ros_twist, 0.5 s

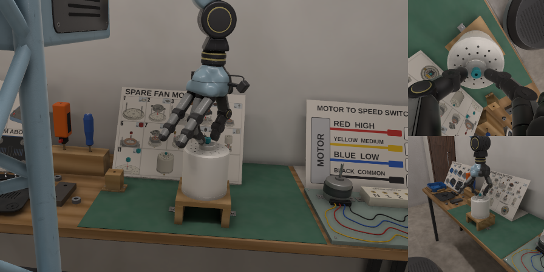R 563 -234 1007, -1 0 -100, -79 61 1, 27, tips 0 -26 176, 30 125 157, 0 24 178, -30 125 157. Base. Camera -286 -278 1285, 95 6 -32, 9 -99 6

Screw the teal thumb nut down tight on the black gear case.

twist: {linear: {x: 0.000, y: -0.001, z: 0.001}, angular: {x: 0.02, y: 0.01, z: 2.00}}
gripper: {position: 0.027}
thumb: {thumb_x: 0.000, thumb_y: 0.000, thumb_z: 0.000}
index: {index_x: 0.000, index_y: 0.000, index_z: 0.000}
middle: {middle_x: 0.000, middle_y: 0.000, middle_z: 0.000}
ring: {ring_x: 0.000, ring_y: 0.000, ring_z: 0.000}
cmd_vel: {linear: {x: 0.000, y: 0.000}, angular: {z: 0.000}}
